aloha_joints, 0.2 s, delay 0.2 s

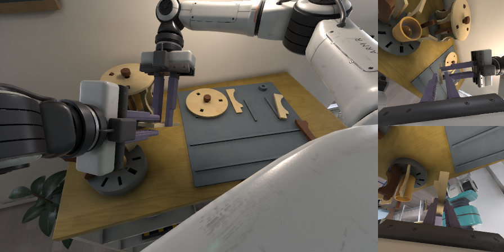R joints 94 38 -99 75 140 -97 90, 413 -139 209, -56 46 -68, -74 -65 17, 21. L joints 104 23 -98 126 62 -51 -18, 394 -105 235, 37 -60 -71, 57 -46 68, 23. Torso joints 380. Base. Head -32 50. Camera 135 -41 534, 54 -34 -77, -53 -85 0
[1.819, 0.407, -1.705, 2.191, 1.085, -0.890, -0.310, 0.18, 1.643, 0.669, -1.719, 1.304, 2.447, -1.698, 1.573, 0.16, 0.380, 0.000, 0.000, 0.000, -0.562, 0.874]

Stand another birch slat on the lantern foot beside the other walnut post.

[1.819, 0.407, -1.705, 2.192, 1.085, -0.890, -0.310, 0.02, 1.643, 0.669, -1.719, 1.303, 2.447, -1.698, 1.573, 0.00, 0.380, 0.000, 0.000, 0.000, -0.562, 0.874]
